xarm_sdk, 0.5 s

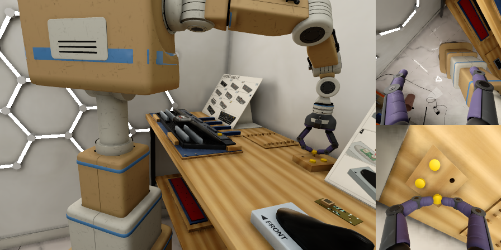R 246 -664 34, 0 0 -100, 32 95 0, 13, tips 0 -17 129, 0 13 130. L 255 256 171, 0 0 -100, 0 -100 0, 126, tips 0 75 146, 0 -74 147. Base. Camera -586 -478 328, 91 32 -27, 34 -94 3
right.set_servo_cartesian([245.8, -663.7, 34.0, -179.9, 0.0, 161.2])
right.set_gripper_position(90)
right.move_thumb(0.0, -17.2, 129.4)
right.move_index(0.0, 12.8, 130.2)
left.set_servo_cartesian([255.4, 255.6, 171.2, -179.9, 0.1, 0.0])
left.set_gripper_position(850)
left.move_thumb(0.0, 74.6, 146.0)
left.move_index(0.0, -74.1, 146.5)
base.move(0.0, 0.0, 0.0)

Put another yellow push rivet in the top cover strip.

right.set_servo_cartesian([260.4, -600.4, 90.1, -180.0, 0.0, 152.7])
right.set_gripper_position(2)
right.move_thumb(0.0, -13.1, 127.4)
right.move_index(0.0, 5.2, 126.6)
left.set_servo_cartesian([254.7, 255.8, 171.3, -179.9, 0.2, 0.0])
base.move(-0.1, 0.0, 0.0)
